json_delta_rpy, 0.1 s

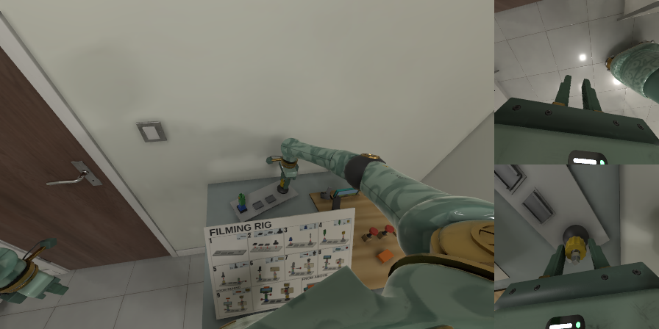R 522 -422 924, 0 0 -100, 95 -31 0, 43. L 457 447 899, 1 -1 -100, -64 -77 0, 22. Base. Camera 104 -34 1526, 68 -31 -67, -41 -91 0

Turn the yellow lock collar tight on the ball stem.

{"right": {"position": {"x": -0.4, "y": -0.5, "z": 0.3}, "rotation": {"roll": 0.1, "pitch": 0.1, "yaw": 12.5}}}
